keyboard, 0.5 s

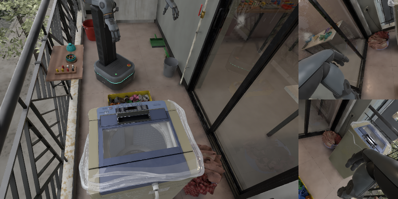R -195 757 1215, -3 100 7, 52 8 -85, 58, tips 17 9 124, 27 82 125, 6 84 125, -16 84 121. L 235 697 1510, 0 100 0, -79 0 61, 96, tips 17 13 122, 29 -106 123, 6 -107 125, -18 -107 121. Base. Camera 1770, 7 77 63, 100 -9 0

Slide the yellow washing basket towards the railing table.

R> a38 f93 s5 i2 e15 j1 x14 thumb 0 2 0 index 0 -2 0 middle 0 -2 0 ring 0 -2 0
